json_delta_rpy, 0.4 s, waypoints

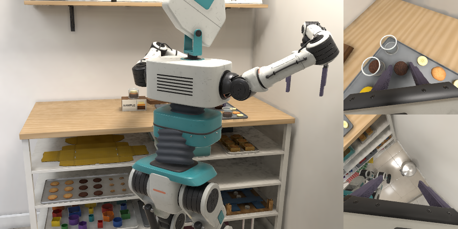R 340 -399 234, 0 0 -100, 0 -100 0, 128. L 662 153 31, 50 -4 -86, -6 -100 0, 60. Base. Camera -1274 -777 560, 81 53 -27, 55 -84 1

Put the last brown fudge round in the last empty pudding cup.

{"right": {"position": {"x": -0.1, "y": -1.0, "z": 1.0}}, "left": {"position": {"x": 1.7, "y": 1.1, "z": 12.0}, "rotation": {"roll": 0.3, "pitch": 0.4, "yaw": 0.0}, "grip": 0.35}, "base": {"forward": -0.5, "left": 0.0, "turn_left": 0.0}}
